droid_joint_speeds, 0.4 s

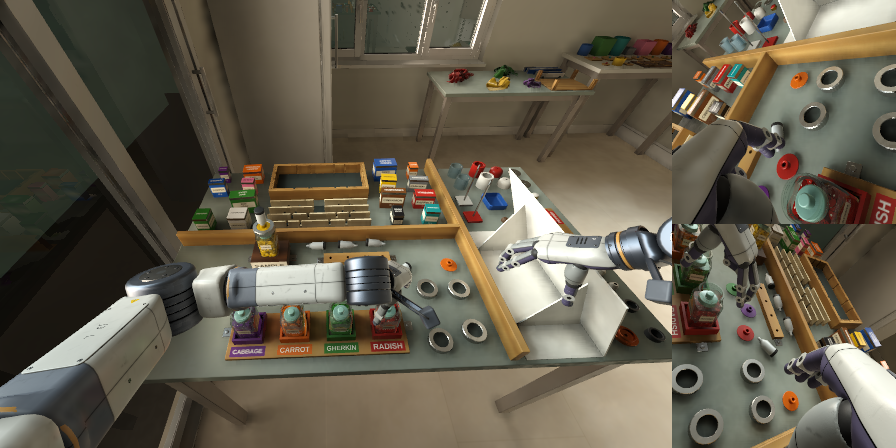R joints 52 101 -66 118 113 -44 -39, 400 -400 243, 0 0 -100, 71 71 0, 96, tips 15 -12 123, 21 106 124, 4 106 125, -13 107 122, -28 104 102. L joints 57 9 -85 106 29 -76 55, 424 -139 144, 0 0 -100, -76 64 0, 96, tips 15 12 123, 24 -106 124, 6 -105 125, -10 -40 66, -21 -39 59. Torso joints 867. Base. Camera 130 -3 699, 70 -3 -72, -4 -100 0

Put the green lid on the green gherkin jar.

[0.00, 0.00, 0.00, 0.00, -0.01, 0.00, 0.01, 0.00, 0.000, 0.000, 0.000, 0.000, 0.000, 0.000, 0.000, 0.000, 0.000, 0.000, 0.000, 0.000, 0.000, 0.000, 0.000, 0.11, 0.26, 0.12, 0.00, 0.26, 0.20, -0.31, 0.26, 0.000, -0.037, 0.003, -0.001, 0.043, 0.001, 0.000, 0.043, 0.000, 0.000, 0.000, 0.000, 0.000, 0.000, 0.000, 0.000, 0.000, 0.000, 0.000]
